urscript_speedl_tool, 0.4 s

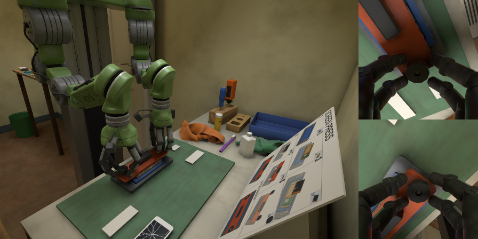R -150 363 453, 0 100 0, -100 0 -6, 27, tips 18 -21 147, 18 22 147, -18 22 147, -18 -22 147. L -52 363 593, 0 100 1, -39 -1 92, 28, tips 19 22 146, 18 -22 146, -18 -22 147, -18 22 146. Base. Camera 430, 2 40 92, 100 -4 0

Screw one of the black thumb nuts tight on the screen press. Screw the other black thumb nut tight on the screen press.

speedl(in_tool([-0.001, -0.001, -0.001, -0.01, -0.01, -1.29]), a=5) # right
rq_move(224) # right
set_thumb([0.000, 0.015, 0.000]) # right
set_index([0.000, -0.015, 0.000]) # right
set_middle([0.000, -0.016, -0.001]) # right
set_ring([0.000, 0.015, 0.000]) # right
speedl(in_tool([0.001, 0.000, -0.002, 0.01, 0.00, -1.96]), a=5) # left
rq_move(198) # left
set_thumb([0.000, 0.000, 0.000]) # left
set_index([0.000, 0.000, 0.000]) # left
set_middle([0.000, 0.000, 0.000]) # left
set_ring([0.000, 0.000, 0.000]) # left
set_base([0.000, 0.000, 0.000])
